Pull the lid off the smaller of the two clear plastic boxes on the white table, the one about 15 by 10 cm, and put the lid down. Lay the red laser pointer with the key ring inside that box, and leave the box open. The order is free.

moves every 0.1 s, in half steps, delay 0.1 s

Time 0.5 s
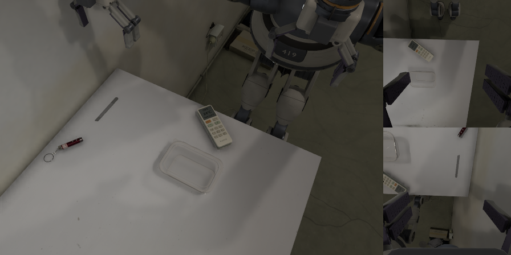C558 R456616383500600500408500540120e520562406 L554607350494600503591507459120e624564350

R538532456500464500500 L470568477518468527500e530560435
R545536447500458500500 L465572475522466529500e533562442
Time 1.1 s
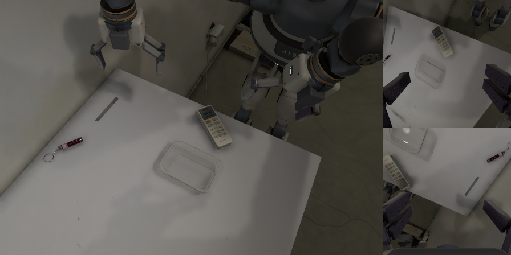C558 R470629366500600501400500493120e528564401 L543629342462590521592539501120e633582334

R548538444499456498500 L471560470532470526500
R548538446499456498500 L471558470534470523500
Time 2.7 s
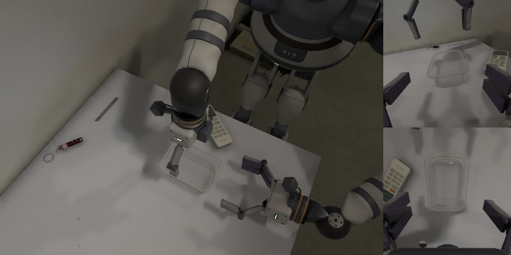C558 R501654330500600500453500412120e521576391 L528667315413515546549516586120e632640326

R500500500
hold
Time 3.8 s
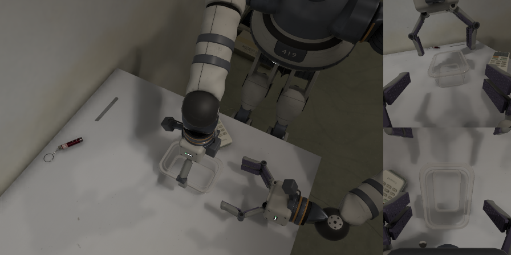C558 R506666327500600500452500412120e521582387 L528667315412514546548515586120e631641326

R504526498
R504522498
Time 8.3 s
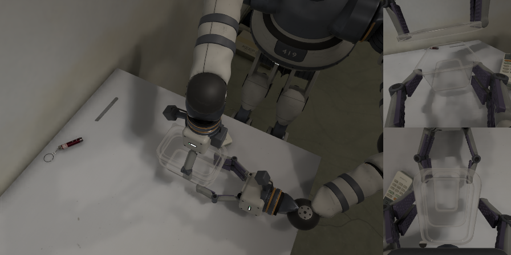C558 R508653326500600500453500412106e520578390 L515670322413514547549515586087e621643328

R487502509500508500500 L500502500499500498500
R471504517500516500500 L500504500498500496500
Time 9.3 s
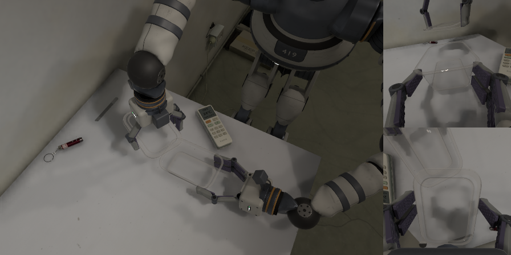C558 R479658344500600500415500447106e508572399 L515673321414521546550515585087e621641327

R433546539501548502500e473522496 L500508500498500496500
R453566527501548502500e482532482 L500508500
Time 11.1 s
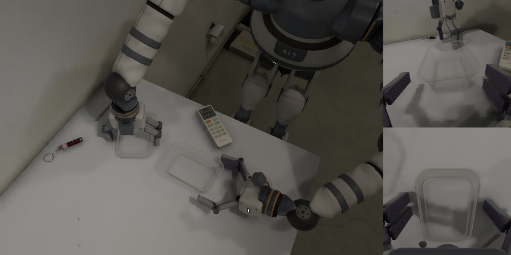C558 R463681353500600500400500500120e499584394 L516676321415524546551515585120e620641327

R488422499497510499460 L546472476
R468426499495524498460 L553468472
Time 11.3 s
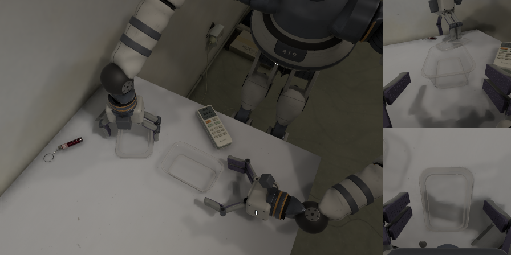C558 R463673353500600500400500502120e500581396 L521673318415524546550515585120e623639326

R445444499493540499460 L557466471e546484494
R434468498491550500500 L554466470500500500500e543484496
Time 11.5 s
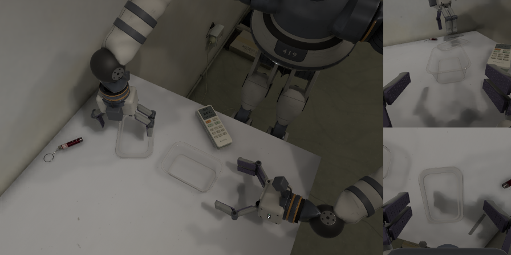C558 R458666353500600497401500514120e500578398 L527670315415524546550515585120e628637325

R432488499489552501500 L552468473e538482499
R428494499488552504460 L539472480e525484501
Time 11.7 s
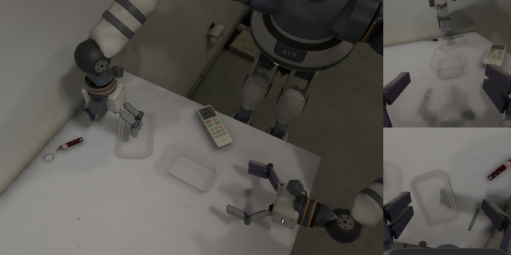C558 R449663353499600493407502537098e496580400 L534665311414524546550516585120e635634325

R428498499488552504460 L525486487e513492500
R429500498489552506460 L512494494e504498500
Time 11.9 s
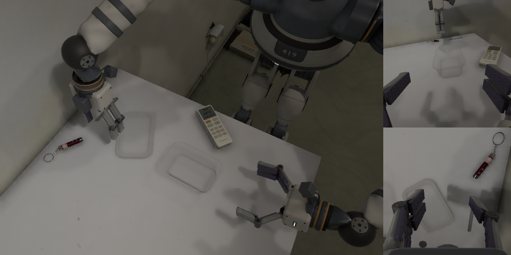C558 R443662353497599490414502551080e494581400 L537663310414524546550516585120e637633325

R430500500490550507500
R432496499490548507500
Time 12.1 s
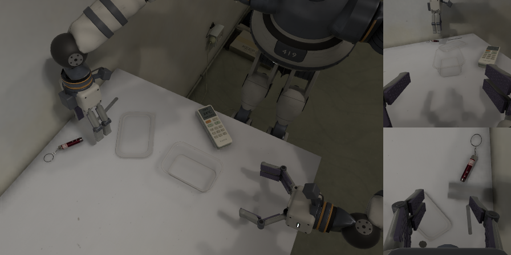C558 R436662353493599488425503566080e491584400 L538663309415524546550515585120e637633325

R436500499492546506500
R452500498495536507500
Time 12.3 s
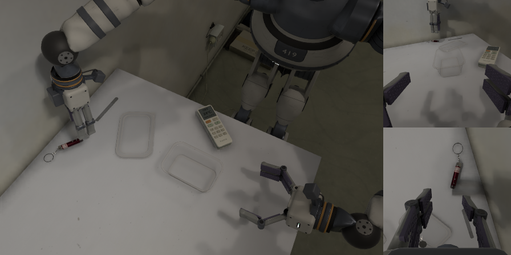C558 R428662354489598486438504579044e489588400 L538663309415524546550515585120e637633325

R470500500497522506500
R485500501497510504500
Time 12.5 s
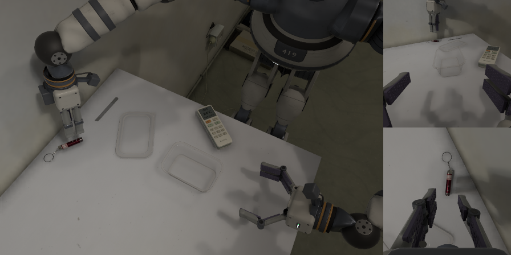C558 R424662354484598486449504586040e487592399 L538663309415524546550515585120e637633325

hold
hold
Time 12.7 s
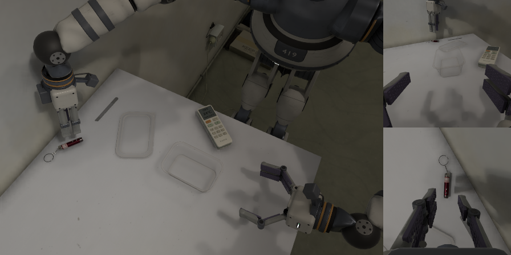C558 R423662354484598486450504587040e487592399 L538663309415524546550515585120e637633325

L500500500
R499502498500500500482
R496514497
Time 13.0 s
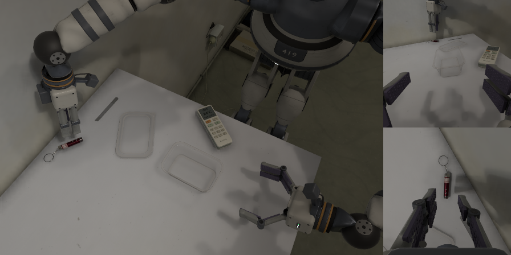C558 R423662354484598486450504587040e487592399 L538663309415524546550515585120e637633325

R495530494498502501500
R491546491
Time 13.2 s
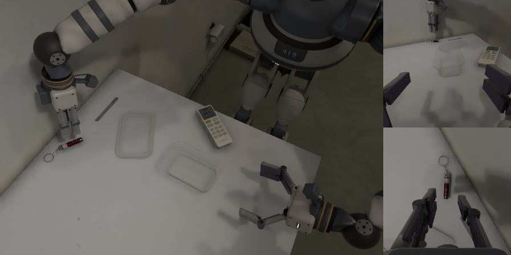C558 R422663353484598486450504587040e486593399 L538663309415524546550515585120e637633325

R487554489498502501500
R491548491498502501500
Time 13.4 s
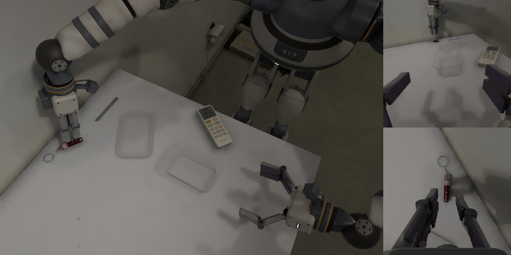C558 R422668352483598486451504587024e485596399 L538663309415524546550515585120e637633325

R493534495
R495524496
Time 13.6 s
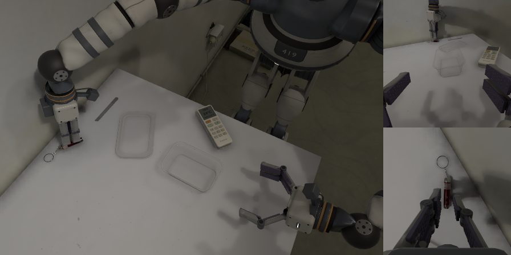C558 R420673351483597485452505587022e484601398 L537663309415524546550515585120e637633325

R495524496
R495522496
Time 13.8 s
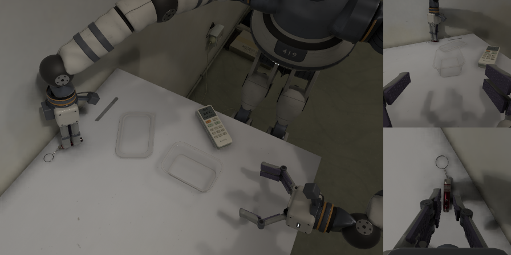C558 R420677351483597485452505587022e483605398 L538663309415524546550515585120e637633325

R496518497
R499512498
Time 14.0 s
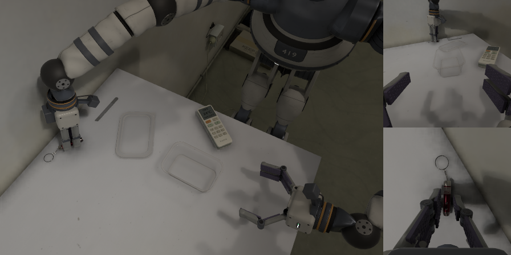C558 R419679351483597485452505587022e482606398 L538663309415524546550515585120e637633325

hold
hold
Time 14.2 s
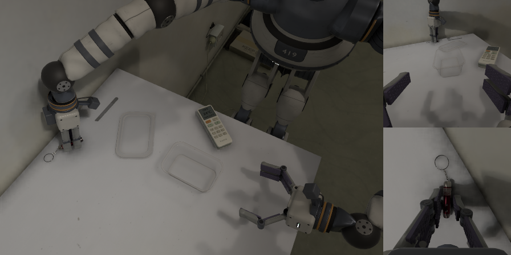C558 R419680350483597485452505587022e482607398 L538663309415524546550515585120e637633325

R497502499500500500478
hold
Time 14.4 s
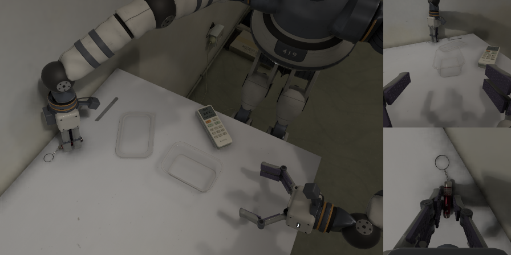C558 R419680350483597485451505587022e482607398 L538663309415524546550515585120e637633325

hold
hold
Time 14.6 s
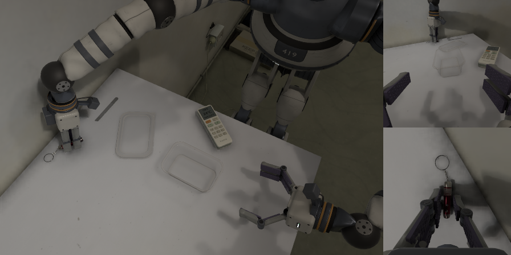C558 R419680350483597485451505587021e482608398 L538663309415524546550515585120e637633325

hold
hold
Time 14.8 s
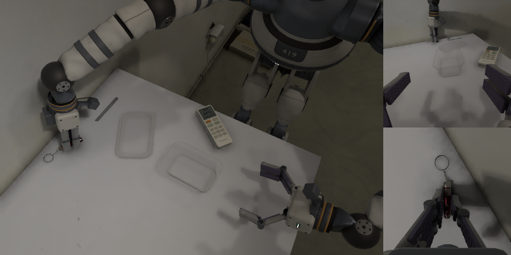C558 R419680350483597485451505587014e482608398 L538663309415524546550515585120e637633325

hold
hold
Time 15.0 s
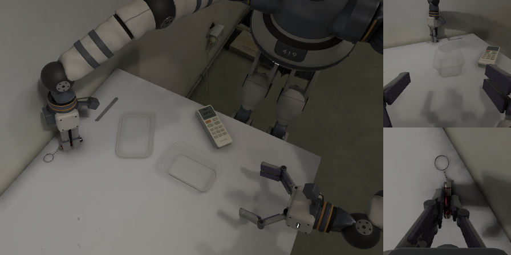C558 R419680350483597485452505587013e482608398 L538663309415524546550515585120e637633325

hold
hold
Re494492510
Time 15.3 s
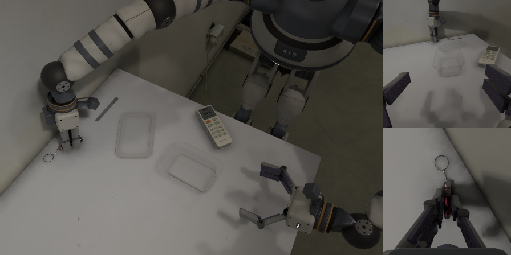C558 R419680350483597485452505587013e482608398 L538663309415524546550515585120e637633325

R501502502e484488522
Re483494520
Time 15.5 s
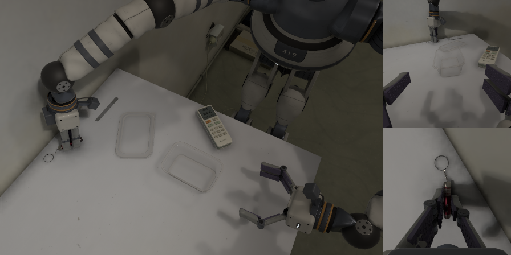C558 R419680350483597485452505587013e481607398 L538663309415524546550515585120e637633325

Re483498520
Re483502520
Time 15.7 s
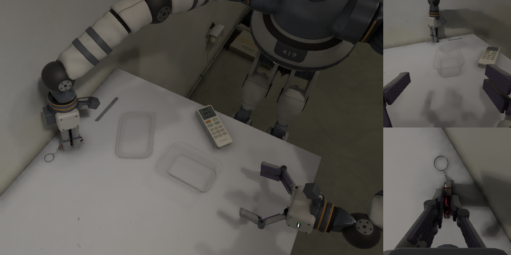C558 R419680350483597485451505587013e480606401 L538662309415524546550516585120e637633325

Re482504521
Re483506520
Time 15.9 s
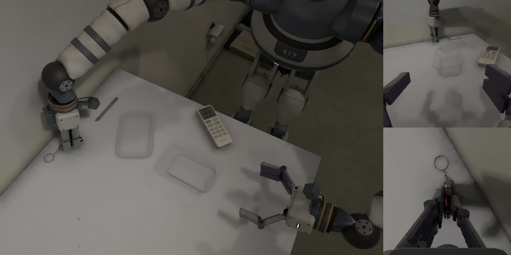C558 R419680350482597485451504587013e477607404 L538663309415524546550515585120e637633325

Re483508520
Re485510519
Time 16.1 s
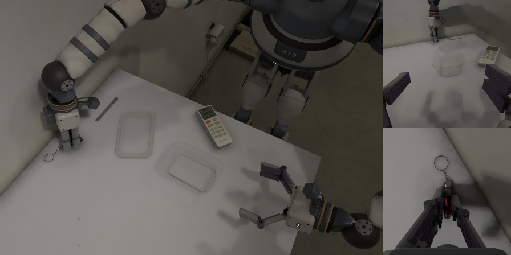C558 R419680350482597485452505587013e476607405 L538663309415524546550515585120e637633325

Re484514517
Re485516519
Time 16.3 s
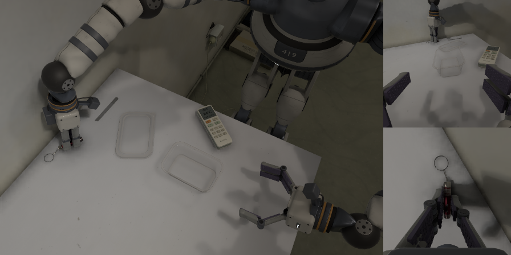C558 R419680350482597485451505587013e474608407 L538663309415524546550515585120e637633325

Re486518516
Re488518515
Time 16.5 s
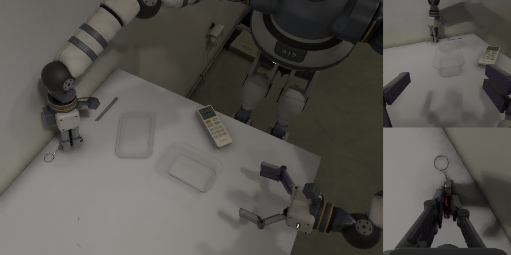C558 R419680350482597485452505587013e473610409 L538663309415524546550515585120e637633325

R501492502
R505476504500502500500
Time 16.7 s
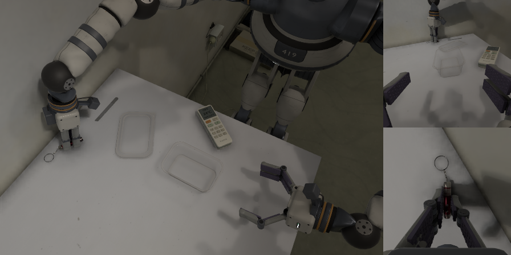C558 R419680350482597485451505587013e471611410 L538663309415524546550515585120e637633325

R515456512500508500500
R529440526500514500500e485440550
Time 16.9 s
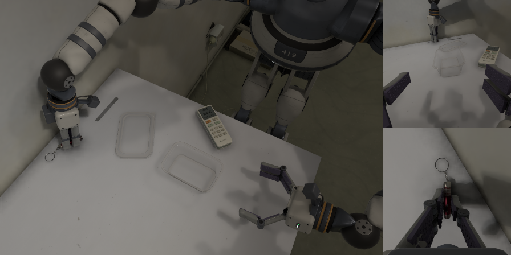C558 R419677351482597485452505588013e471610412 L538663309415524546550515585120e637633325

R541430535502520499500
R549422538502526499500
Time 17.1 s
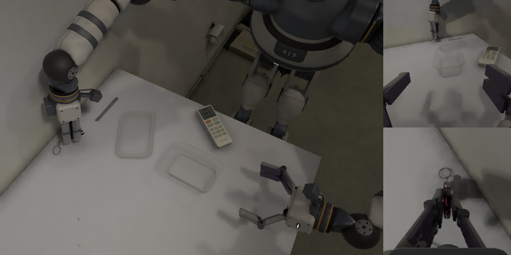C558 R422671353481597486457505590013e469603417 L538663309415524546550515585120e637633325

R561430531504532498500
R574436520504534498500
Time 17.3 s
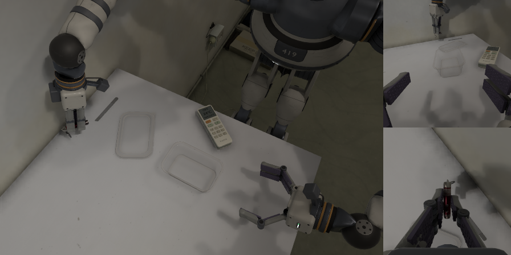C558 R427663357479597487465505594013e469595424 L538663309415524546550515585120e637633325

R583454500505534497500
R591476480505532497500
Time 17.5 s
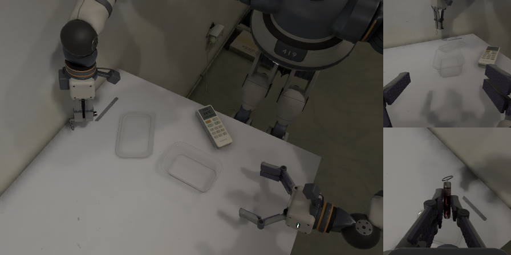C558 R435656359477597490478505597013e471588427 L538663309415524546550515585120e637633325

R594492465504532498500e535476455
R593498458502530499500e537484449
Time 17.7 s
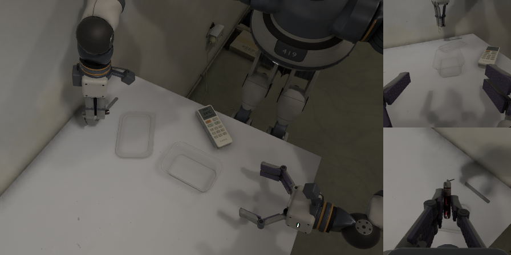C558 R445653357477597495490503599013e475583424 L538663309415524546550515585120e637633325

R594502456502528499500e542488442
R593502454501528497500
